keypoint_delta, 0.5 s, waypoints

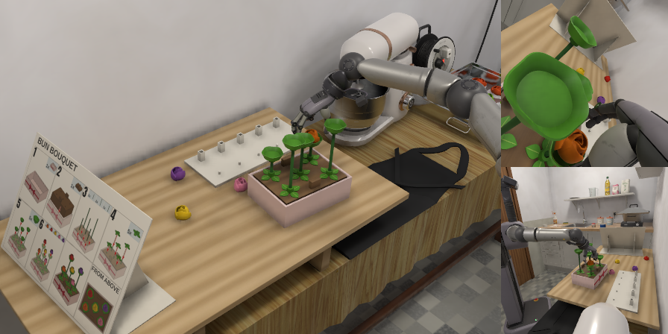R 182 884 1355, 0 100 0, -97 0 -25, 66, tips 12 0 104, 20 78 105, 6 78 105, -9 34 55. Base. Camera 1167, 1 59 80, 100 -2 0

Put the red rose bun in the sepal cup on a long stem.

R501469499t500500500i500500500m500500500r500500500 B500500500
